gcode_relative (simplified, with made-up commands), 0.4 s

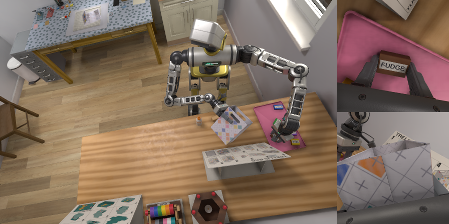R 461 123 157, 75 66 6, 46 -58 67, 80. L 514 386 18, 0 0 -100, -88 -47 0, 50. Base. Camera 894 -71 1178, -42 -17 -89, -7 98 -16

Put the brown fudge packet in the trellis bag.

T1 G91 G1 X0.0 Y0.0 Z0.0 A0.0 B0.0 C0.0 S78.1
T2 G91 G1 X0.2 Y0.0 Z10.3 A0.0 B0.0 C0.0 S46.8
